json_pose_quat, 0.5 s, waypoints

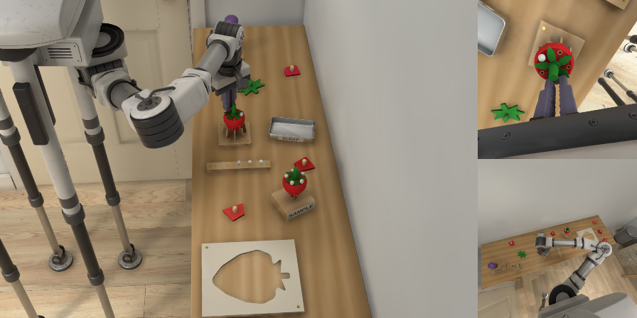R 550 42 99, -1 1 -100, -77 -63 0, 8. Base. Camera 603 -1155 1133, -2 69 -72, 100 2 -1
{"arm": {"position": [0.550, 0.042, 0.099], "rotation": [0.001, -0.904, 0.428, 0.007], "gripper": 0.008}, "base": [0.000, 0.000, 0.000]}

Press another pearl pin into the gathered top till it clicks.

{"arm": {"position": [0.550, 0.042, 0.092], "gripper": 0.000}}
